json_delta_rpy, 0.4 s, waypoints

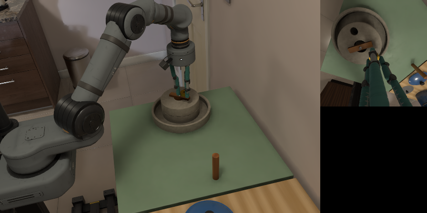R 569 281 927, 0 -1 -100, 97 -26 0, 30. Camera 363 -666 1593, 9 80 -60, 97 -19 -11

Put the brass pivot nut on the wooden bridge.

{"arm": {"position": {"x": -10.1, "y": 45.7, "z": -7.9}, "rotation": {"roll": 0.1, "pitch": -0.2, "yaw": 6.5}, "grip": 0.00}}
